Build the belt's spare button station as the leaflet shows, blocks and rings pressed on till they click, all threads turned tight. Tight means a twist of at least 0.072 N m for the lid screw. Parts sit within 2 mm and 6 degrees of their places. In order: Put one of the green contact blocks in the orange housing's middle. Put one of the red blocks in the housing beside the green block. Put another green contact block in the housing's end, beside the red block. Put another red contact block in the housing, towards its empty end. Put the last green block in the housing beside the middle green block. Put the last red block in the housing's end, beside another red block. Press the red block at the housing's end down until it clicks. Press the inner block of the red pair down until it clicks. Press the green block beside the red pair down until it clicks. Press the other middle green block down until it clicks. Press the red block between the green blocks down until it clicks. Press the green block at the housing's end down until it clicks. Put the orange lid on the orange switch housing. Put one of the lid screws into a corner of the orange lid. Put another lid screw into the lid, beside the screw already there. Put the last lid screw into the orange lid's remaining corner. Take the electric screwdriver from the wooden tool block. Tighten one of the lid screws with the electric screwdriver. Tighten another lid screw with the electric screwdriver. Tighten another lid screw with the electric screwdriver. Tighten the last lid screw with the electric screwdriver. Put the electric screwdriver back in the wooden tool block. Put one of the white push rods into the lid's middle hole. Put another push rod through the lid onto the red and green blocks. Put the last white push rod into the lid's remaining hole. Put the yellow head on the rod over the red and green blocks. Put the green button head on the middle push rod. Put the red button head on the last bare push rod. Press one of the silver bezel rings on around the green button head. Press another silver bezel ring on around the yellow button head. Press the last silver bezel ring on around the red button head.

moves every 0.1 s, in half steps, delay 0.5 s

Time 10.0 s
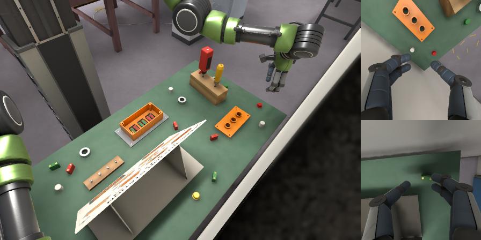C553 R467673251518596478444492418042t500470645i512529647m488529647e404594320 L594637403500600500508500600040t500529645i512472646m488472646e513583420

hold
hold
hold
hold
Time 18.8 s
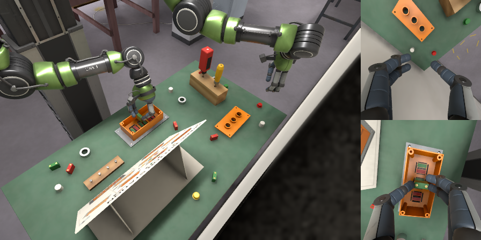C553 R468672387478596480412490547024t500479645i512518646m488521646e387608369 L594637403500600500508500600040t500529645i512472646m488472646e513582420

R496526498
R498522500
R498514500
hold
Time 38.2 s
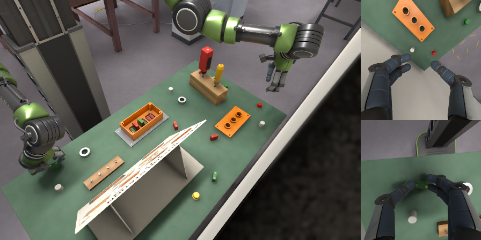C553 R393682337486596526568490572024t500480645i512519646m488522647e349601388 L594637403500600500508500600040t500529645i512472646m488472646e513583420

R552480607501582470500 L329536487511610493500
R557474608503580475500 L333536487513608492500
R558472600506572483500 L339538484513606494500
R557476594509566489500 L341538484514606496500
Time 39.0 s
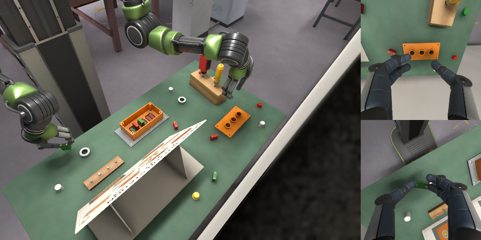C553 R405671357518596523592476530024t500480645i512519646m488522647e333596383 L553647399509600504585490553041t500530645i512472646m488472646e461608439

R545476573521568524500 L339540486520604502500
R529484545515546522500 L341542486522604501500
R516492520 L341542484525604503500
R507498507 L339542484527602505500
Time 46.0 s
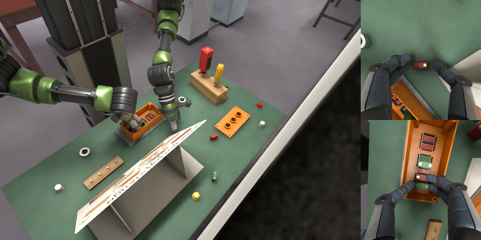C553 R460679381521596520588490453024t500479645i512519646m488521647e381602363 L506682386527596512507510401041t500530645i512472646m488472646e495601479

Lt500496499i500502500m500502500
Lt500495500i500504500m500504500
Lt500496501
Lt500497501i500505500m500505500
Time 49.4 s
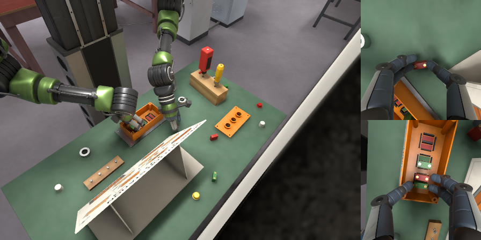C553 R460679381521596520588490453033t500475644i512528646m488522645e381602363 L506682386527596512507510401022t500520646i512483646m488478647e495601479

R496470500t500482502m500526502 L498466500
R496446500t500483502m500525502 L492444503500498500500
R487446491498498500500m500521501 L471430509500490500500
R473468475494494497500t500497500m500507500 L438430519502478500500
R450496449489490495500t500508499m500495499 L408438527502466500500
R425510422485484494500 L391448533502456500500
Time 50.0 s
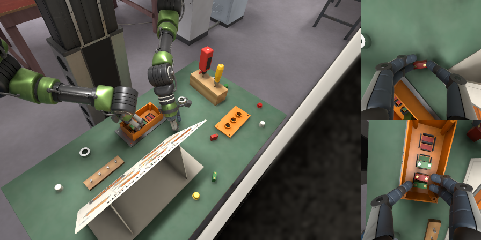C553 R460676381521596520588490454042t500470646i512528646m488530647e380602363 L506680386527596512507510401022t500520646i512483646m488478647e495601480

R406514402479480496500t500506499m500491499 L387464535500448500500
R395516393476476499500t500506499m500489499 L392484539500442500500
R395516391473466507500m500488499 L411506534500450500500
R399518391470452518500t500502500i500499500m500499500 L444524522502466498500
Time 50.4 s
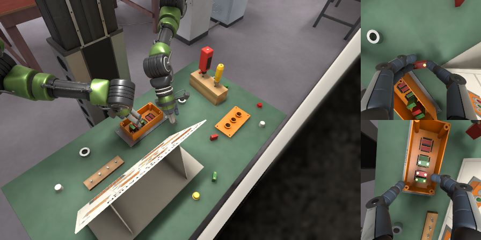C553 R458670378522596518589488455062t500459647i512528646m488548648e375599366 L499670388526596514515511402022t500520646i512483646m488478647e504601480

R405516392473446527500t500504499i500498500m500501500 L475536511502482498500
R405516394480450535500t500501500i500501500m500499500 L496540502502494500500
R422510412488464532500t500503500i500498500m500496500 L504534500
R447506444t500502500 L504520500500502502500
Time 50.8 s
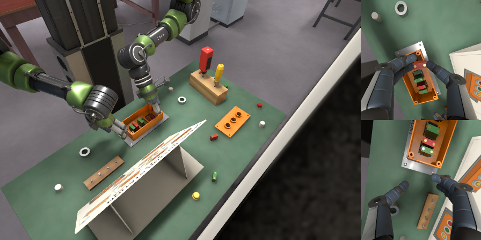C553 R442673361523597510593482468047t500468646i512528646m488536647e370593385 L481664394520596521543510410022t500519646i512483646m488478647e512603467

R473502473t500499500i500501500m500495500
Rt500499500 L500502500
R496500496498500502500
hold
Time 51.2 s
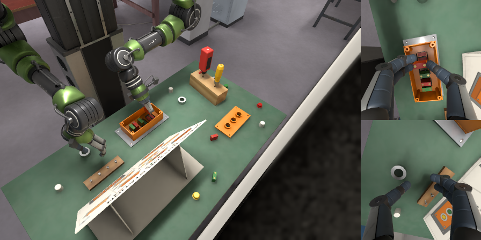C553 R425676343507600502600493498043t500471645i512527646m488534646e380594398 L476670396519595523553510416022t500519646i512483646m488478647e511605464

hold
L500500500
hold
hold
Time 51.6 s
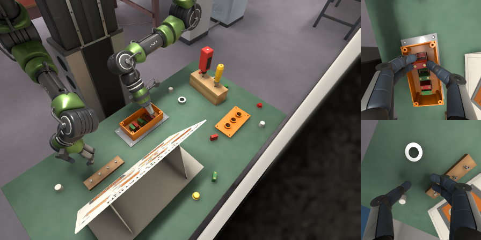C553 R420676338501600500600499504040t500471645i512527646m488529646e383594400 L476672396518596523552510415022t500519646i512483646m488478647e511605464

L500510500
L500522500
L500530500
L500530500498502500500
L500526498
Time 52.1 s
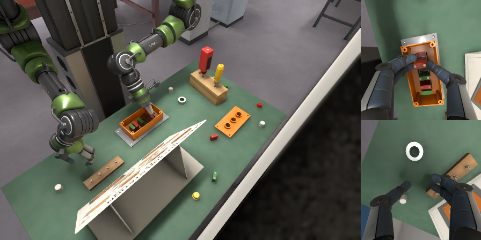C553 R420676338500600500600500504040t500471645i512528646m488528646e383595400 L476672396519596523552510415022t500519646i512483646m488478647e511605464

L500522500
L500514500
L500508500
hold
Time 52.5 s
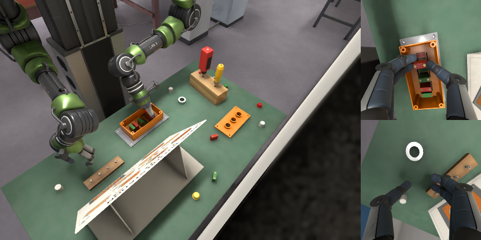C553 R420676338500600500600500504040t500471645i512528646m488528646e383595400 L476676396519596523552510415022t500519646i512483646m488478647e510605464

hold
Lt500498500m500504499
Lt500499500m500501500
Lt500501500i500499500m500499500
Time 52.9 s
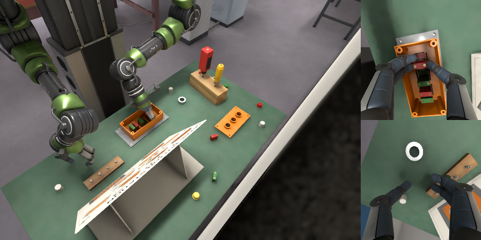C553 R420676338500600500600500504040t500471645i512528646m488528646e383595400 L476679396519596522551510415022t500520646i512483646m488478647e510605463

Lt500502500i500497500m500497500
Lt500504500i500496500m500496500
Lt500506500i500495500m500494500
Lt500511500i500492501m500490500
Lt500512500m500489500
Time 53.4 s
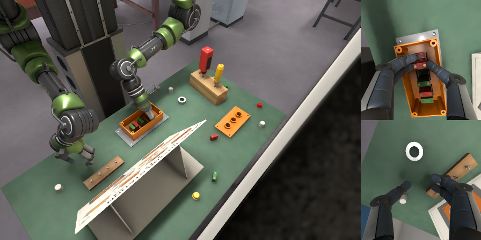C553 R420676338500600500600500504040t500471645i512528646m488528646e383595400 L476679396518596522551510415022t500520646i512483646m488478647e510605463

Lt500513501m500488500
Lt500513501i500497500m500487500
Lt500514501m500485501
Lt500515502m500483502
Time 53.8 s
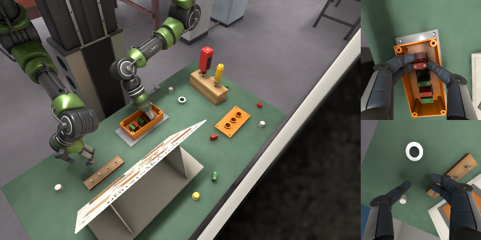C553 R420676338500600500600500504040t500471645i512528646m488528646e383595400 L476679396519596522551510415028t500522645i512476646m488478646e510605463

L500500500t500516502m500482502
L500490500t500517502m500480502
L502474498t500506502i500504500m500493503
L504452498500496500500t500500501i500505500m500499502
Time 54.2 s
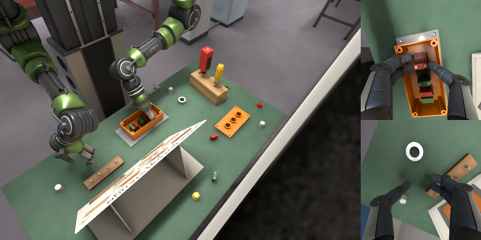C553 R420676338500600500600500504040t500471645i512528646m488528646e383595400 L476679396519596522551510415031t500523644i512473647m488478644e510605463

L510436497502488504500t500497501m500503501
L522456496506462515500t500496500i500504500m500505500
L539488491507432525500t500495500i500503500m500505500
L555502484508404535500t500496500m500505500
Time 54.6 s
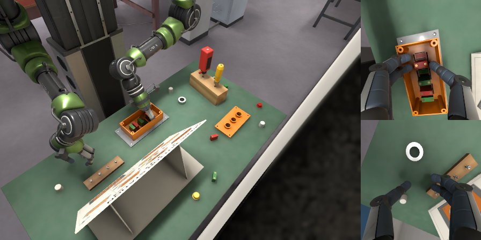C553 R420676338500600500600500504040t500471645i512528646m488528646e383595400 L476677396518596522551510415039t500529645i512473646m488471646e511605464

L564498475506388538500t500498500m500502500
L569494472504384538500t500497499i500503499m500502499
L573496472504384536500t500499500i500501500m500501500
L577502473502386536500t500497499i500502499m500503499
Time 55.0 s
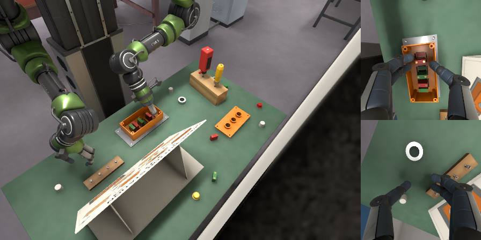C553 R420676338500600500600500504040t500471645i512528646m488528646e383595400 L480670395502596528570518431030t500524645i512478646m488475647e508604467

L584508474502388538500i500501500m500502500
L589516472504388538500t500501500i500499500m500501500
L594518463509390539500
L597520449513390541500t500502501i500498501
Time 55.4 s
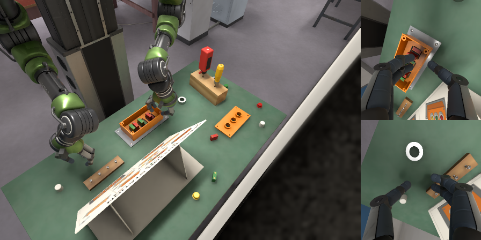C553 R420676338500600500600500504040t500471645i512528646m488528646e383595400 L489670391467592521591537483025t500522645i512480646m488478646e493605468

L599518430515390541500
L596514410521390540500
L593510397525392539500
L585504384529394539500
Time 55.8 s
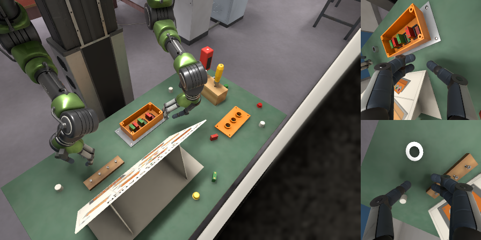C553 R420676338500600500600500504040t500471645i512528646m488528646e383595400 L505672384439578486565559548025t500522645i512480646m488479646e484607459

L577500379533394539500
L567498378537394538500
L559496383537394540500
L550496392537394542500
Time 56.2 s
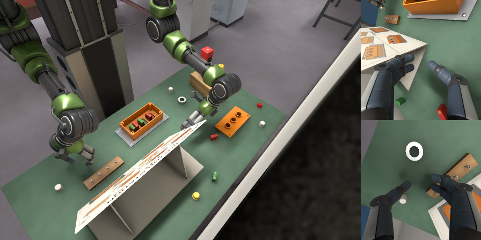C553 R420676338500600500600500504040t500471645i512528646m488528646e383595400 L522674367441567454506560580026t500523645i512479647m488479646e493609442

L543498402537394544500
L537496417535398546500
L529494432532408547500
L518502460520438532500
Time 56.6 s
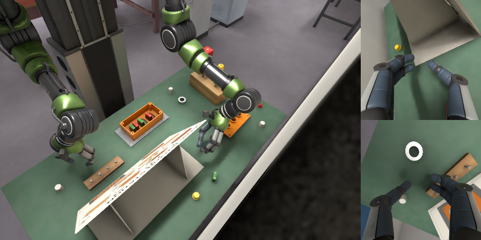C553 R420676337500600500600500504040t500471645i512528646m488528646e383595400 L534674346461567437443537574026t500523645i512479647m488479646e507607428

L506512485
L500514500
hold
hold
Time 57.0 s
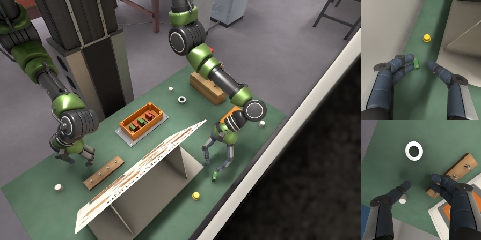C553 R420676337500600500600500504040t500471645i512528646m488528646e383595400 L541674332479572434408508538026t500523645i512479647m488479646e512605422

hold
hold
hold
hold
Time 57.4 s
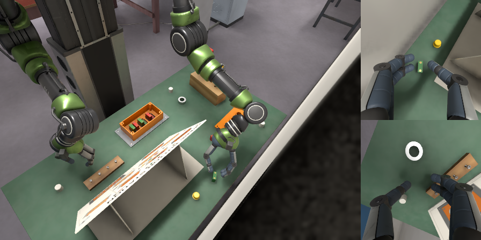C553 R420676337500600500600500504040t500471645i512528646m488528646e383595400 L542676330483573434403500525026t500523645i512479647m488479646e513604421

L498506500
L498514500
L498534500500498498500
L496552502
L496550502
L498534502
hold
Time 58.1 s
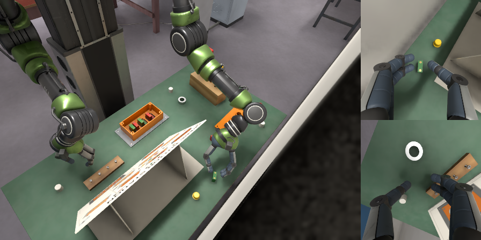C553 R420676337500600500600500504040t500471645i512528646m488528646e383595400 L542677330483573434403500525026t500523645i512479647m488479646e513604421

L500504502500500500500
L498500502
hold
hold
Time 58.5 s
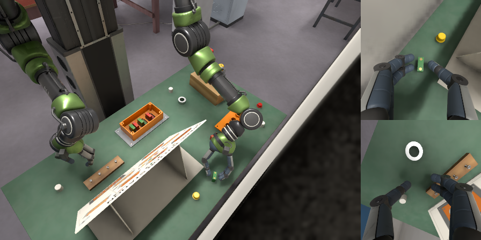C553 R420676337500600500600500504040t500471645i512528646m488528646e383595400 L541684330484573434403500524026t500523645i512479647m488479646e515603418

Lt500492500i500506500m500507500
Lt500490500m500509500
Lt500495500i500506500m500504500
Lt500496500i500506500m500505500
Lt500498499i500502499m500501500
Lt500494498i500504498m500504499
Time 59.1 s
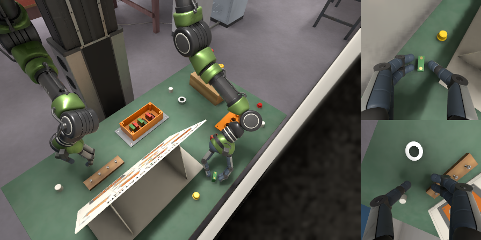C553 R420676337500600500600500504040t500471645i512528646m488528646e383595400 L541685330484573434403500524026t500522645i512479647m488479646e516603418

Lt500499500i500502500m500501500
Lt500497499i500504499m500503499
Lt500496499i500505499m500504499
Lt500495498
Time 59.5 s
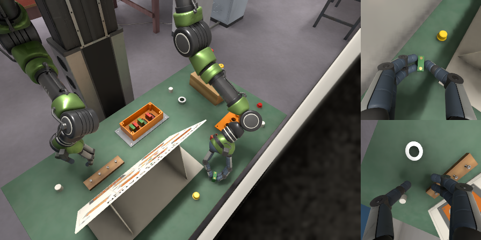C553 R420676337500600500600500504040t500471645i512528646m488528646e383595400 L541685330484573434403500524011t500515646i512486647m488486646e516603418

hold
hold
hold
hold
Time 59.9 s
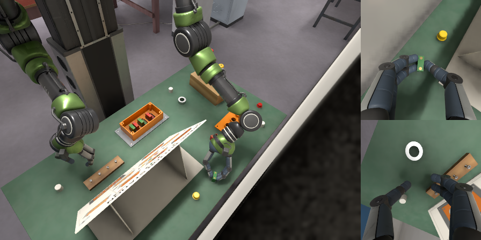C553 R420676337500600500600500504040t500471645i512528646m488528646e383595400 L541685330484573434403500524009t500513645i512487647m488487646e516603418

hold
L498498502
hold
hold
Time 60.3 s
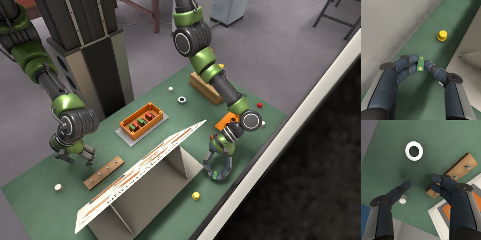C553 R420676337500600500600500504040t500471645i512528646m488528646e383595400 L541685330484573434403500524008t500513645i512487647m488487646e516603418

hold
L500486502
L500472502
L498452502
L499442506500498500500
L509458525500490500500
L522486554500480500500
L543504596498464500500
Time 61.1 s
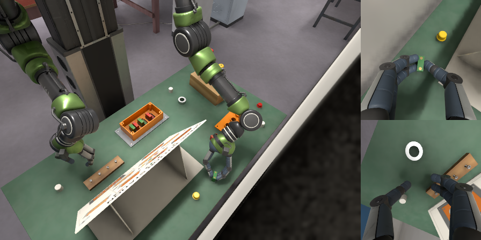C553 R420676337500600500600500504040t500471645i512528646m488528646e383595400 L542682330484573434403500524008t500513645i512487647m488487646e515603419

L557504626498454500500
L560500634498450500500t500496499m500505498
L552498619500454500500
L536504582500468500500
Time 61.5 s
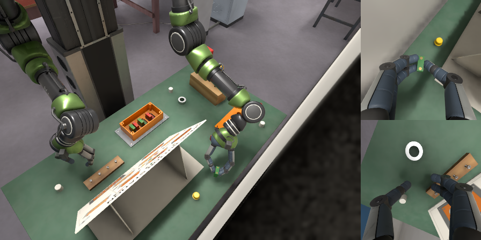C553 R420676337500600500600500504040t500471645i512528646m488528646e383595400 L543676334487574434402500519008t500513645i512487647m488487646e510606425

L519516544500482500500
L508534513
L500548498502500500500
L497540494
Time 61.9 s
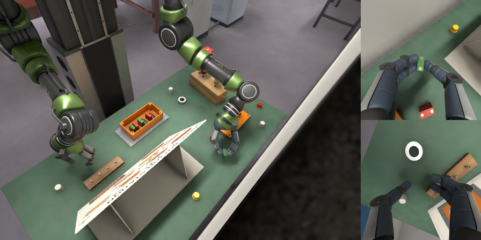C553 R420676338500600500600500504040t500471645i512528646m488528646e383595400 L554677357507573432401500490008t500513645i512487646m488488646e499609438

L498522498
L498508502500500498500
hold
hold
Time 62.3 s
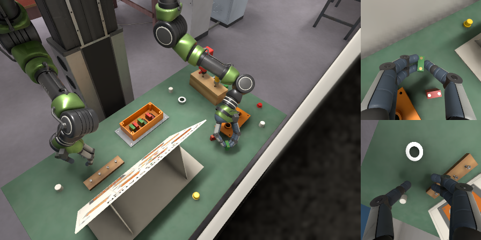C553 R420676338500600500600500504040t500471645i512528646m488528646e383595400 L556682360510573432401500485008t500513645i512487646m488488646e498609439

hold
hold
hold
hold
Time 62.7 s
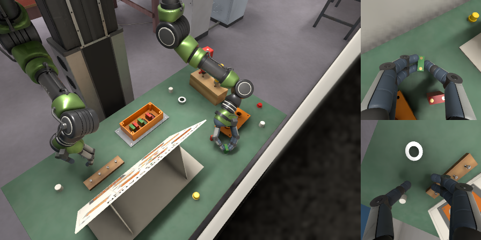C553 R420676338500600500600500504040t500471645i512528646m488528646e383595400 L556685360510573432401500485008t500513645i512487646m488488646e499609439

Lt500498499i500502499m500502499
Lt500501500i500501500m500501500
Lt500502500i500498500m500498500
Lt500503500i500497500m500497500
Li500496500m500496500
Lt500502500m500498500
Lm500498500
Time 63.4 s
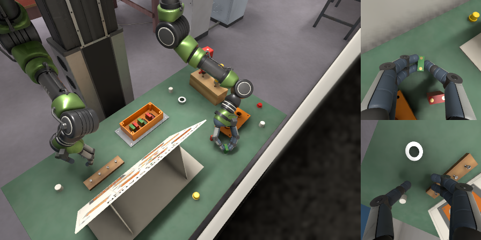C553 R420676338500600500600500504040t500471645i512528646m488528646e383595400 L556685360510573433401501485009t500513645i512487646m488488646e499609439

Lt500501500
hold
hold
L498488504
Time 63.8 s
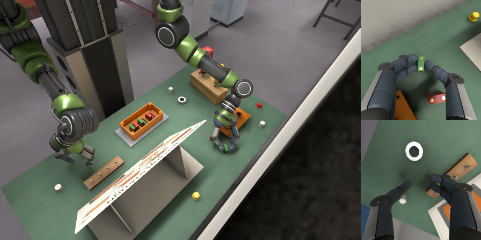C553 R420676338500600500600500504040t500471645i512528646m488528646e383595400 L556685360510573433401501485015t500517645i512484647m488484646e499609439

L497474510t500505500i500496500m500496500
L496454519t500513500i500488500m500488500
L495442523500498502500t500512500
L498456514501484506500
L498480500503466512500
L499494490510436521500
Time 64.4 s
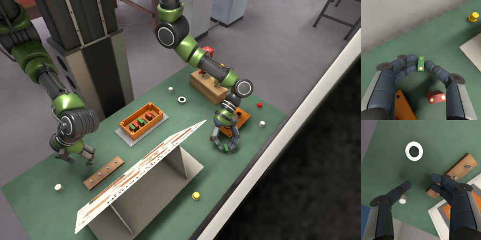C553 R420676338500600500600500504040t500471645i512528646m488528646e383595400 L556682361510573433401501485021t500520645i512481647m488482646e498609439

L500494484517410528500
L500488484524396530500
L500486484529394529500
L500486484533400526500
